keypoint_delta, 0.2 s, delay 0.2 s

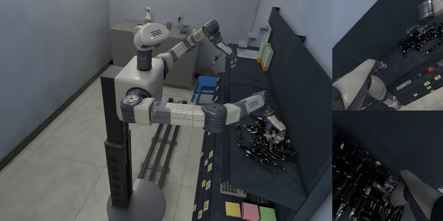R 571 745 846, -9 97 -22, 93 0 -37, 9, tips 15 34 125, 24 58 126, 6 58 126, -10 40 66, -21 39 59. L 363 540 1240, 0 100 0, -98 0 22, 96, tips 15 12 123, 21 -106 124, 4 -106 125, -13 -107 122, -28 -104 102. Base. Camera 1890, 4 58 81, 100 -6 0

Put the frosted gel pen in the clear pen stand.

R500500500508500497492500503t501512496i499496499m500494497r500500497l500500497 L500500500
